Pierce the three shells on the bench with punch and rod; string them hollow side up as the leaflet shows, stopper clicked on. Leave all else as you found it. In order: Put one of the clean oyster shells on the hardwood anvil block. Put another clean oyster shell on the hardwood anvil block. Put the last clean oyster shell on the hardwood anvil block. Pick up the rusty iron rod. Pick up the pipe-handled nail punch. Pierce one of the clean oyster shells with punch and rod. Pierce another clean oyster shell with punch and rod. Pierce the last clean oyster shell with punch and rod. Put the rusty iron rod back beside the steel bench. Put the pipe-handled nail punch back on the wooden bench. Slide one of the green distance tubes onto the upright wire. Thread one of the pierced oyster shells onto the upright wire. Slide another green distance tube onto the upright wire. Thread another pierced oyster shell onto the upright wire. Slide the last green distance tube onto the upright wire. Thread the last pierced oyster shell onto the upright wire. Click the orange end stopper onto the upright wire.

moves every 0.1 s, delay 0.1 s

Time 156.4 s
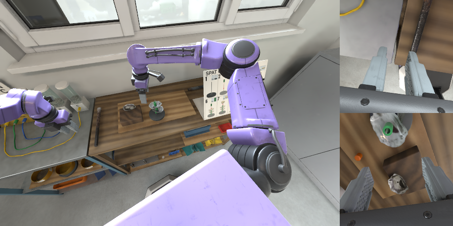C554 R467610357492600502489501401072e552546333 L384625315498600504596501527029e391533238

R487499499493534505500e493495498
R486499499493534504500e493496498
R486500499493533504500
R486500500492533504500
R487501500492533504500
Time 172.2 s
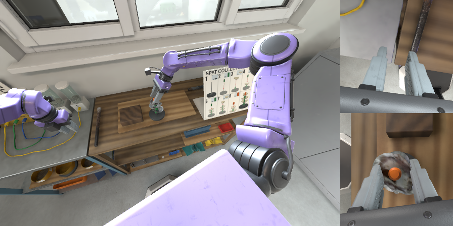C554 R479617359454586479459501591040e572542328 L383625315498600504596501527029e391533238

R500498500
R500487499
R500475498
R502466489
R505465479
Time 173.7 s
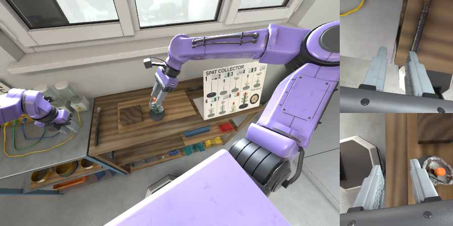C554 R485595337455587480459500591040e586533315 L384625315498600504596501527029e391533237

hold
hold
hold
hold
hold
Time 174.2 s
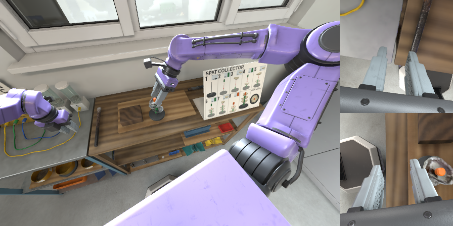C554 R485595337455587479459500591040e586533315 L384625315498600504596501527029e391533238

hold
hold
hold
hold
hold
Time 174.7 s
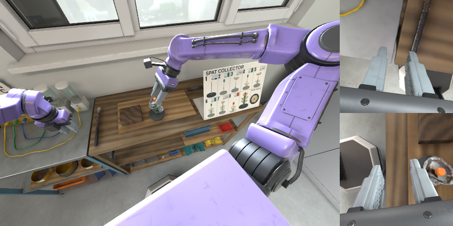C554 R485595337455587479459500591040e586533315 L384625315498600504596501527029e391533238

done
